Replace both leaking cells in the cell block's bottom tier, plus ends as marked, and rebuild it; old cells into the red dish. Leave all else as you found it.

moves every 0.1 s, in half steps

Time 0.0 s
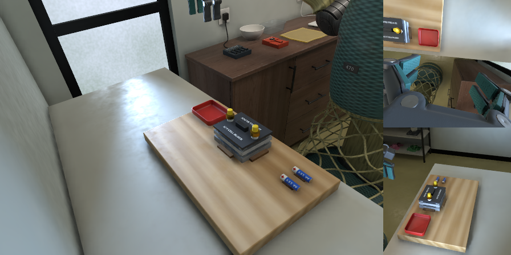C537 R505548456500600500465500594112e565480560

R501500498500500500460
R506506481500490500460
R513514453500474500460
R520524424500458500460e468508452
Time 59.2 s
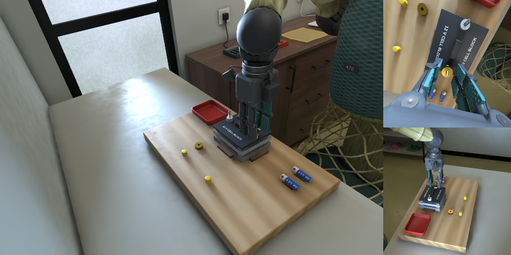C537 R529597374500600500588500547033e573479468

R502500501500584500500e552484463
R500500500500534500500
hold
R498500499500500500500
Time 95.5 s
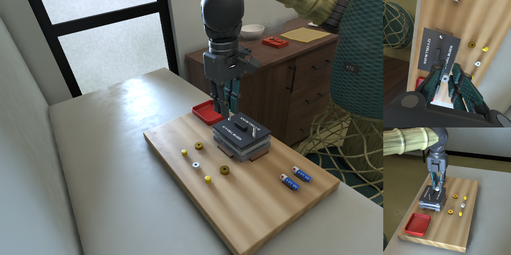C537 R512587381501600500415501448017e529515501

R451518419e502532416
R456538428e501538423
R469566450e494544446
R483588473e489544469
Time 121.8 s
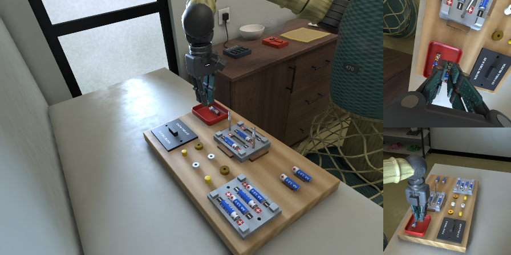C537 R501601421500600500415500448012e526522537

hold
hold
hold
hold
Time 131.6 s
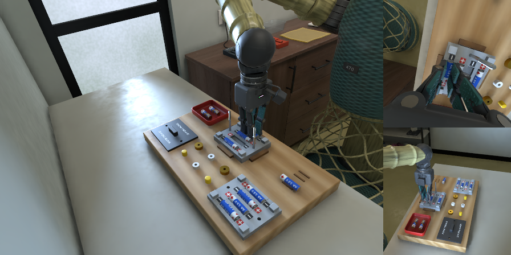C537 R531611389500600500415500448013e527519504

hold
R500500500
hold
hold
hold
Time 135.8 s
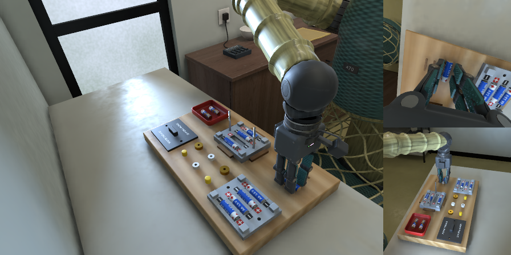C537 R545613344500600500415500448024e538526461

hold
hold
hold
hold
R500500500500500500495
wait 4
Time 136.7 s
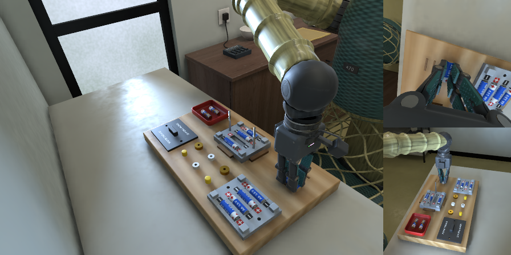C537 R545614344500600500415500448013e538526461

R500468500
R500434500
R498408506e510462517
R491404516e505464526
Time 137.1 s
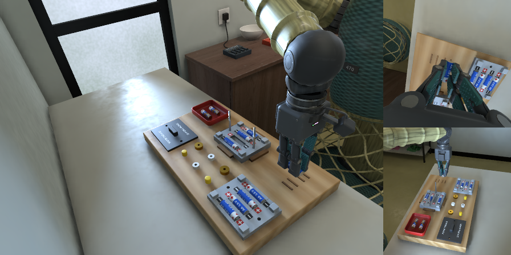C537 R544599345500600500415500448013e540520463

R475422540e494464545
R461444564e483470567
R449470583e473482582
R444492589e469492587
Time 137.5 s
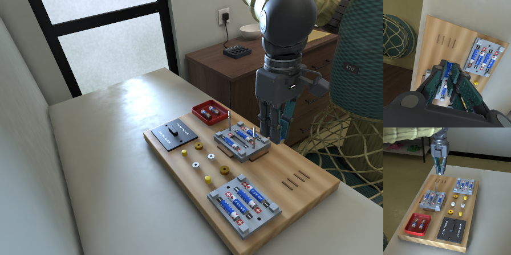C537 R535589360500600499415500448013e537514477

R442500589e471498587
R443500587e474500584
R445508586e477502581
R451518577e479508571
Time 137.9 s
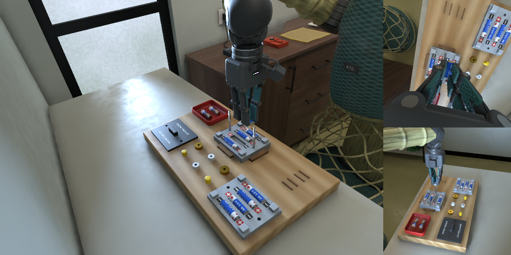C537 R523590379500600499415500448013e531514496

R470534546
R489540515
R500530500
hold
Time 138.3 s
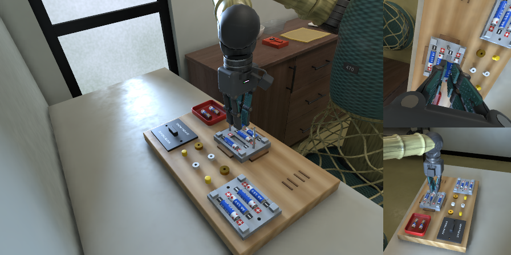C537 R521597382500600500415500448013e529517501

hold
hold
R501524498507500505500
R501548498516500509500e505506461
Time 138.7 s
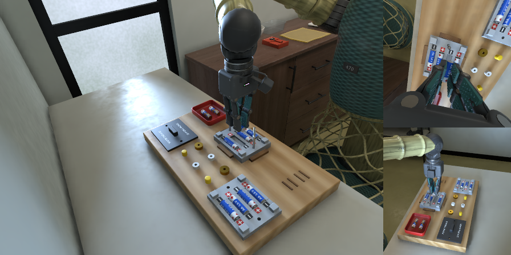C537 R520600383498600503415500448013e529516499

R502554496517500511500e506508453
R502544496513500510500
R503528499
R503518499504502502500
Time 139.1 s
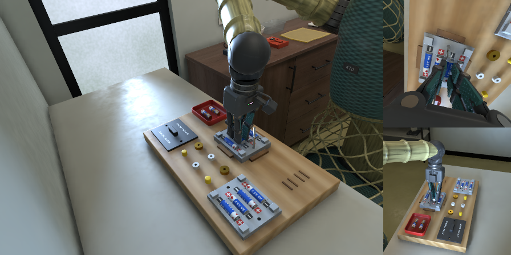C537 R521609382493599512415500448013e530518491

R502512496
R502506494498500499500
R503504499491498496500
R499506502484500491500
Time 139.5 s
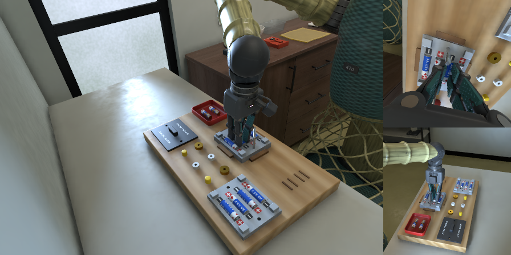C537 R521610382495600508415500448013e529519492

R497506503483500489500
R499506502487500490500e482524534
R499504502
hold
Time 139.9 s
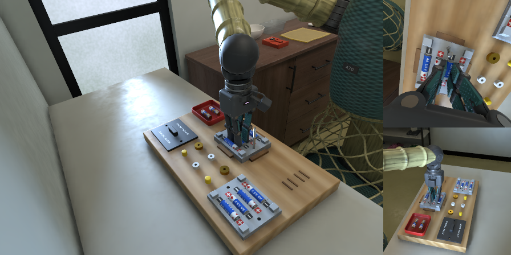C537 R521611382500600500415500448013e526523498

hold
R501502498500500500510
hold
R500502500
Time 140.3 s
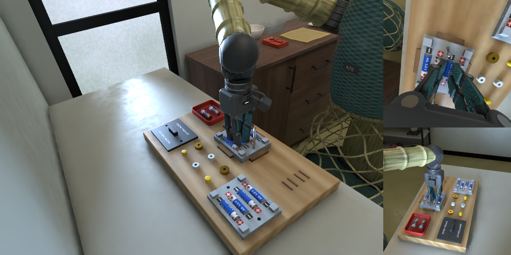C537 R521611382500600500415500448021e526523498

R500502500
R500494500
R500468500500500500492
R500436500e510474508
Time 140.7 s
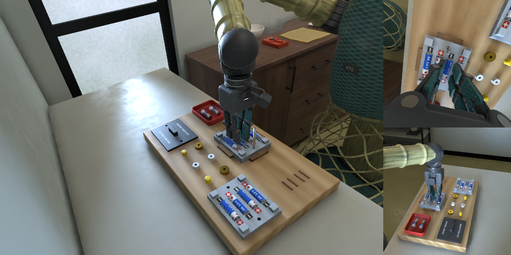C537 R521606382500600500415500448015e527521499

R503410499e513466510
R507404499500500500540e518462508
R521430491500500500540e519468497
R532464485500500500540e513480488
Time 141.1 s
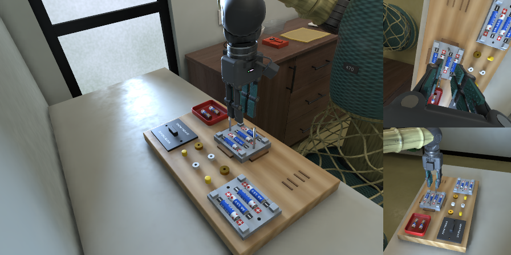C537 R524589381500600500415500448041e530514500

R525486486500500500540e507490488
R509496493500500500540
R500500500500500500540
R500502500500500500532
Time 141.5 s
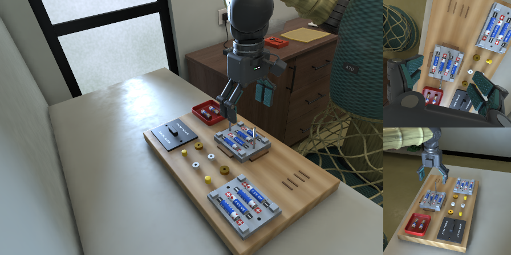C537 R526588380500600500415500448112e531512499

hold
hold
hold
hold
